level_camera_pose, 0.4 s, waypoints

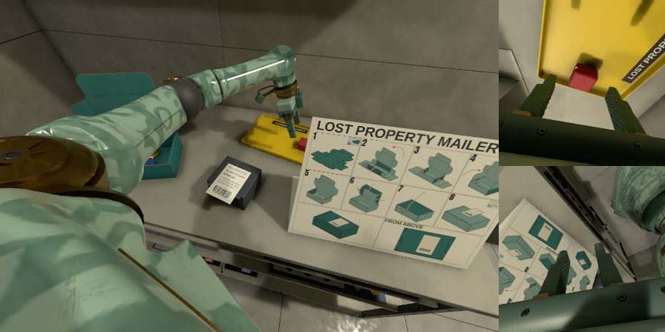R 423 257 -13, -29 93 24, -61 1 -79, 35. L 155 420 526, 34 93 -13, 33 1 94, 68. Base. Head 45 50. Camera 512, 0 77 64, 100 0 0
R606564247471593524439501421035 L539605381534593487533501594068 B500500500 E500500

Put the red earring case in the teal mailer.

L544607382530594483548500588068 E499500
